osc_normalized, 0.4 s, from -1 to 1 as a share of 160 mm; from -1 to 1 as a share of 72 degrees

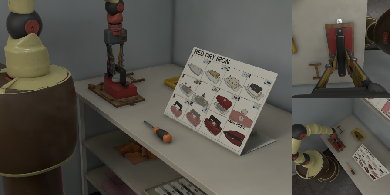R 451 -6 129, 1 0 -100, -98 20 -1, 26. Base. Camera -667 -1412 701, 63 68 -37, 74 -68 1

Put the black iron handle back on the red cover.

[0.002, -0.001, -0.057, 0.000, 0.000, 0.000, 1.00, 0.000, 0.000, 0.000]
